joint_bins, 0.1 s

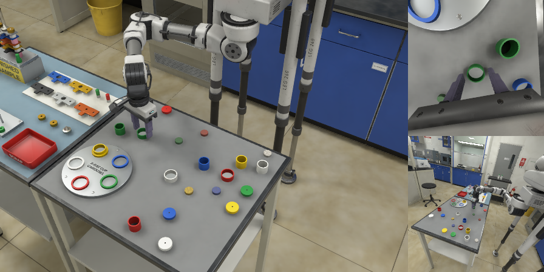R joints 81 90 -83 122 -86 96 -129, 624 -143 25, 1 0 -100, -18 -98 0, 54. Torso joints 522. Base. Camera 1393 579 972, -62 -39 -69, -53 85 0

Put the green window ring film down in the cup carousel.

128 128 128 128 128 128 128 83 128 128 128 128
